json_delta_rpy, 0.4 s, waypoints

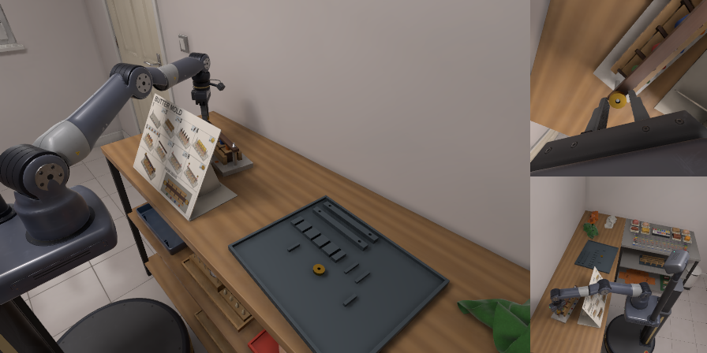R 692 258 123, -1 0 -100, -66 -75 1, 37. Base. Camera 69 -819 649, 55 61 -57, 74 -67 0

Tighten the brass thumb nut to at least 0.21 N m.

{"arm": {"position": {"x": 0.3, "y": 0.4, "z": -0.7}, "rotation": {"roll": 0.1, "pitch": -0.2, "yaw": 48.4}}, "base": {"forward": 0.0, "left": 0.1, "turn_left": 0.0}}
